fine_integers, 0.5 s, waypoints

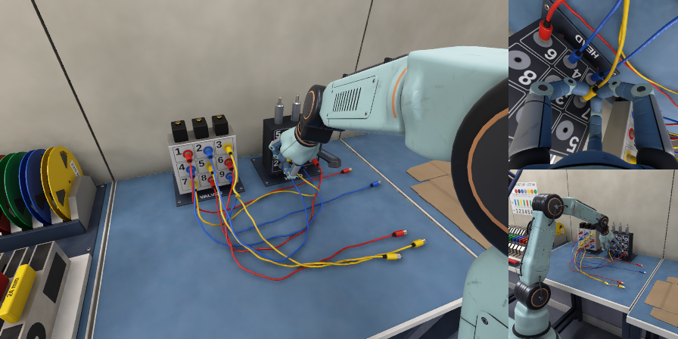R 569 -67 89, 55 1 -84, -21 97 -13, 9, tips 0 -15 134, 10 8 132, -5 9 131. Base. Head -18 38. Camera 75 183 488, 75 -24 -62, -31 -95 0
56866,-6731,8890,-3242,25439,-800,947,0,-1543,13366,959,813,13211,-511,883,13118,0,0,0,-3135,6638

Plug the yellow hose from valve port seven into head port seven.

57178,-6475,9928,-2115,24084,-618,0,0,-593,12803,177,115,12619,-216,153,12655,-1,12,3,-3131,6642
